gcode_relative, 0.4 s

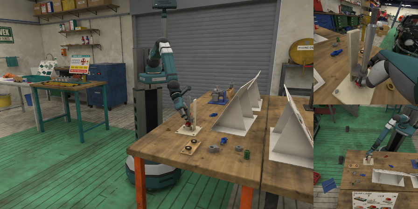R 773 -106 76, 38 37 -85, 69 -72 0, 18, tips 16 24 124, 15 68 125, 6 45 63. Base. Camera 1736 -743 471, -88 40 -26, 42 91 -2

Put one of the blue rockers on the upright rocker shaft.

G91 G1 X-18.3 Y-17.3 Z26.2 A0.0 B0.0 C-1.6 S25.8
M100 (thumb) -1.1 -1.6 0.0
M100 (index) 0.1 3.0 0.0
M100 (middle) 0.0 -0.6 8.4
